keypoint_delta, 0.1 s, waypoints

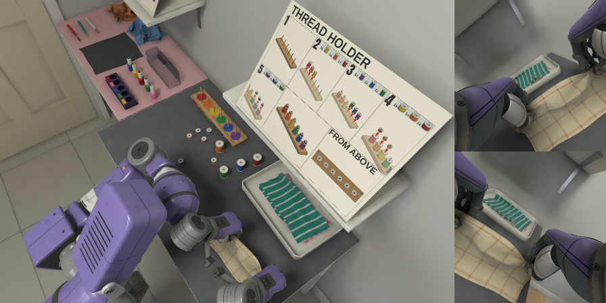R 108 990 227, 4 100 3, 82 -5 56, 0, tips 16 42 122, 21 56 124, 4 58 124, -12 54 122. L 10 988 359, 4 100 3, -82 5 -56, 0, tips 16 -42 122, 21 -56 125, 4 -56 124, -12 -52 122. Base. Camera 1081, 0 83 56, 100 0 0

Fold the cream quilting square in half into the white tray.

R505476500494499497502499502t500504499i500497499m500500500r500502500 L506477502495501497502501502t501496498i500505498m500501500r500498500 B500500500
